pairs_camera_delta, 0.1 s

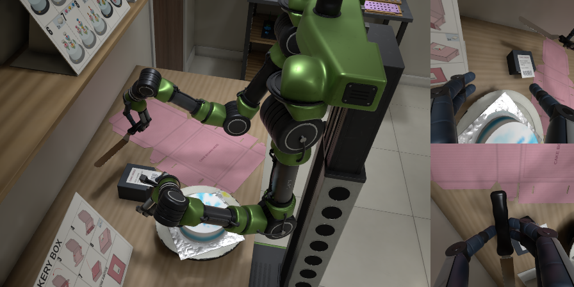R -294 -69 1563, -5 72 69, 87 37 -33, 17, tips 0 -17 144, 12 17 146, -12 18 146. L -201 159 1283, -51 22 83, 39 -80 45, 92, tips 0 56 145, 12 -53 147, -12 -53 147. Base. Camera 1221, 5 -74 -68

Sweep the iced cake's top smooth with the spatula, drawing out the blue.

R: position x=+64 y=-10 z=+6 rotation rx=+0.3 ry=+4.5 rz=+2.5 grip=-15 thumb thumb_x=+0 thumb_y=+20 thumb_z=-9 index index_x=+0 index_y=-16 index_z=-6 middle middle_x=+0 middle_y=-17 middle_z=-6 | L: position x=+0 y=+0 z=+0 grip=+1 thumb thumb_x=+0 thumb_y=+0 thumb_z=+0 index index_x=+0 index_y=+0 index_z=+0 middle middle_x=+0 middle_y=+0 middle_z=+0 | base forward=+0 left=+0 turn_left=+0.0
